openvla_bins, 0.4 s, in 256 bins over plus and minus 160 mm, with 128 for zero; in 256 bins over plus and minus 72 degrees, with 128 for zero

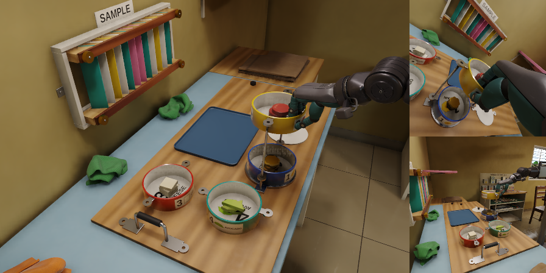R 221 -33 765, -15 66 73, -65 -62 43, 0, tips 16 41 122, 21 59 122, 5 53 123, -12 57 119, -28 67 108. Base. Camera 640, -2 -81 -58

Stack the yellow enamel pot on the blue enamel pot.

128 135 133 128 128 128 0 128 127 128 128 128 128 128 128 128 128 128 128 129 127 128 128 128 128
